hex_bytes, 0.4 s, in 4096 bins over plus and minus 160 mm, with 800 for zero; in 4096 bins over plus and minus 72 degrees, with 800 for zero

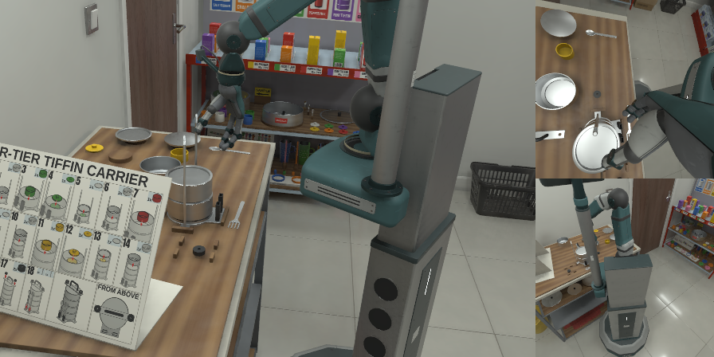R -100 516 1249, -50 79 -36, 62 62 48, 75, tips 15 2 126, 21 94 127, 4 89 126. Base. Camera 1620, 3 45 90, 100 -6 0

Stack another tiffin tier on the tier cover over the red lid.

B0952A88C82B6184F000080672578E8008CD7897FF8F378A800800800
